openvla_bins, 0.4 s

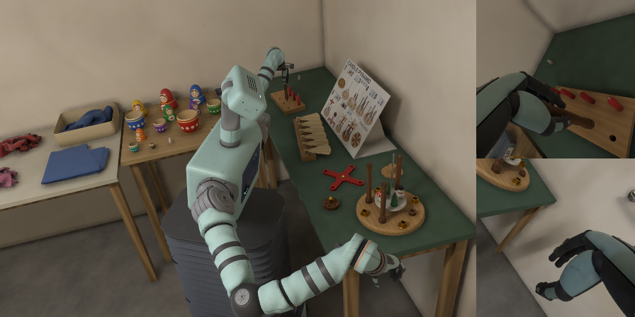R 388 320 1114, 15 81 57, 90 -35 26, 35, tips 12 15 104, 18 63 106, 4 63 105. L 238 -387 2136, 15 82 55, -29 57 -77, 11, tips 13 -27 104, 18 -50 105, 3 -51 105. Base. Camera 1897, -16 -81 -57

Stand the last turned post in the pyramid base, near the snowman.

128 128 128 128 128 128 111 128 128 128 128 128 128 128 128 128 160 129 66 135 167 155 0 128 128 128 128 128 128 128 128 128 128 128 128
